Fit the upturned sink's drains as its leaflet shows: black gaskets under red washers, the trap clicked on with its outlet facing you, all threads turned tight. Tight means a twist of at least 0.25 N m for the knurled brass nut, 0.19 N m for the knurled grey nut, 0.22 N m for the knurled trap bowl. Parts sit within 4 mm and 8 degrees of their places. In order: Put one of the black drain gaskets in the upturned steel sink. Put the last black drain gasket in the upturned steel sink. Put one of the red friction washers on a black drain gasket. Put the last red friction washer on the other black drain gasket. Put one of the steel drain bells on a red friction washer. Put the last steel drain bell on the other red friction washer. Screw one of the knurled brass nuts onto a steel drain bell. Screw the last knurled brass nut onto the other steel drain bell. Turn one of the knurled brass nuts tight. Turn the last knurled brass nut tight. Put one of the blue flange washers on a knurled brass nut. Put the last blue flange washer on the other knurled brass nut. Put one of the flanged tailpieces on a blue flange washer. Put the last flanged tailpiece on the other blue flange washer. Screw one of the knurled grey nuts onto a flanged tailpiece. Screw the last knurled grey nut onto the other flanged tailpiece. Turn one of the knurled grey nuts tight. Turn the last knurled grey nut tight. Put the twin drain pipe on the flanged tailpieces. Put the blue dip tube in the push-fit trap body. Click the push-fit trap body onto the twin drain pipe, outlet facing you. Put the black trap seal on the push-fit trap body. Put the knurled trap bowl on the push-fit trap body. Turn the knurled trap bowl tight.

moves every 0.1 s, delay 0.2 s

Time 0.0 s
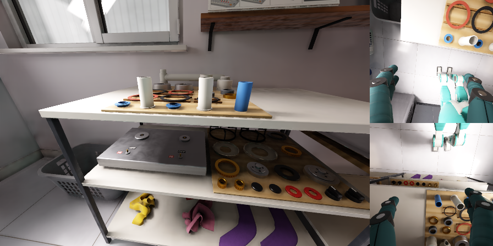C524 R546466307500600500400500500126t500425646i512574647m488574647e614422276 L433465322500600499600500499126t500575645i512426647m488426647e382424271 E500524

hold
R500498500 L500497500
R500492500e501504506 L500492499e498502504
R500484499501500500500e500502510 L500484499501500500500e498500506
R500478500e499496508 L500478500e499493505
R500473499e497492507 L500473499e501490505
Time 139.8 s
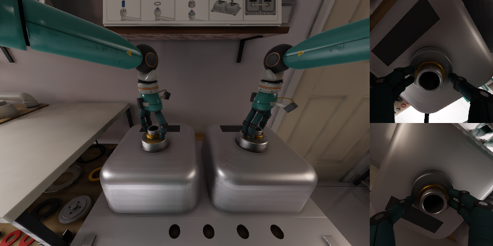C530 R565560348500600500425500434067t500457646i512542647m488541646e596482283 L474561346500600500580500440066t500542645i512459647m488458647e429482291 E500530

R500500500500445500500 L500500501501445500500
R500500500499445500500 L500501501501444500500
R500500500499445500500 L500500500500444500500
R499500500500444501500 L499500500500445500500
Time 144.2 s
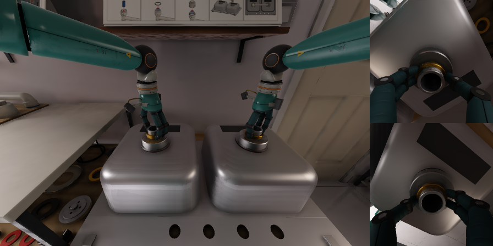C530 R564560348500600500586500551051t500465645i512534646m488534646e597481283 L473561347500600500431500572050t500534645i512468646m488466646e428484290 E500530

R501500503501553500500 L505499500500552500500
R502500503501553499500 L505499500500552500500
R502500502500552499500 L505499499499553500500
R503500502500552499500e498497501 L505499499499553500500
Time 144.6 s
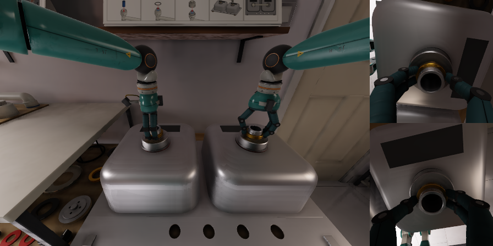C530 R564560348500600500594500466051t500466645i512534646m488534646e596482283 L473562347500600500511500599050t500534645i512468646m488466646e429483291 E500530

R503500502501552499500 L505499498499552499500
R503500502501552499500 L505499498499552499500
R504500501501552499500 L505500497500553500500
R504500501500553499500 L504499497500553500500
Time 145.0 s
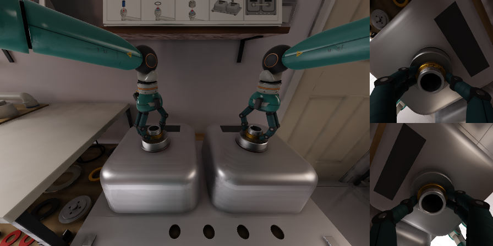C530 R564560348500600500552500415051t500466645i512534646m488534646e596481283 L473562347500600500572500570050t500534645i512468646m488466646e429483291 E500530

R504500501500553499500 L504499496499552500500
R504500500500552499500 L503499496499552500500
R504500500501552499500 L503499496499552500500
R504500499501552499500 L502500496499552500500
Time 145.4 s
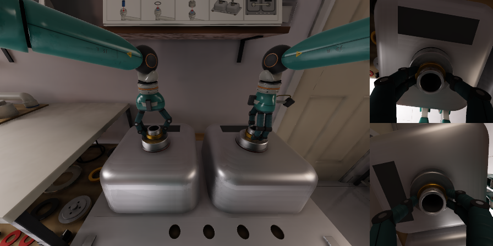C530 R564561348500600500476500403051t500466645i512535647m488534646e596482283 L474562347500600501600500499050t500534645i512468646m488466646e429482291 E500530

R504500499500552499500 L501499496499552500500
R503500499500553500500 L501499496499553501500
R503500498500553499500 L500500497499553501500
R503500498500552499500 L500499497499552500500
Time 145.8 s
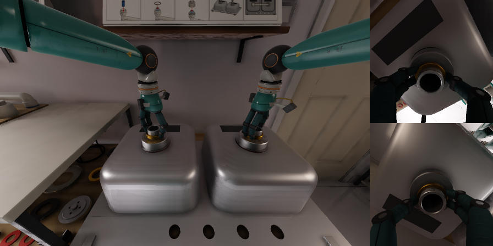C530 R564561349500600500415500447051t500466645i512535647m488534646e596482283 L474562347500600500571500429050t500534645i512467646m488466646e429482291 E500530

R502500498500552499500 L499499497499552500500
R502500498501552499500 L499499498500552500500
R501500498501552499500 L499499499500552500500
R501500498500549499500 L499499499500548500500
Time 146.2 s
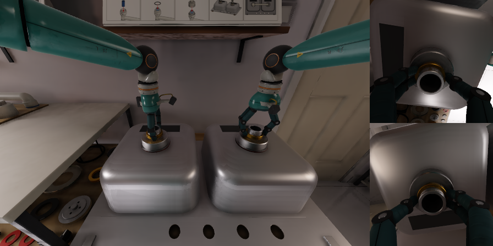C530 R564561348500600500405500532051t500466645i512535647m488534646e597483283 L474562346500600500490500400050t500534645i512467646m488466646e429482291 E500530

R500500499500531500500 L499499500500530501500
R500500499500511500500 L500499500500511501500
L500499500
hold
